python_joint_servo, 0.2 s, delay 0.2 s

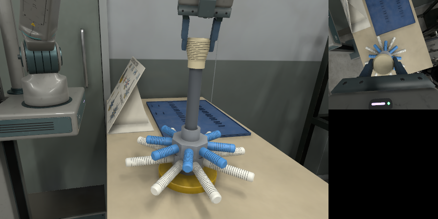R joints 74 41 54 68 -12 90 -101, 489 -337 367, 8 34 -94, 97 -25 -1, 55. Torso joints 609. Base. Camera 271 -851 391, 25 91 -33, 97 -25 4
arm.servo_j([1.294, 0.716, 0.950, 1.194, -0.214, 1.574, -1.763])
arm.gripper.move(0.055)
torso.move(0.609)
base.move(0.000, 0.000, 0.000)

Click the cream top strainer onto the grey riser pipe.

arm.servo_j([1.297, 0.722, 0.945, 1.216, -0.218, 1.548, -1.766])
arm.gripper.move(0.045)
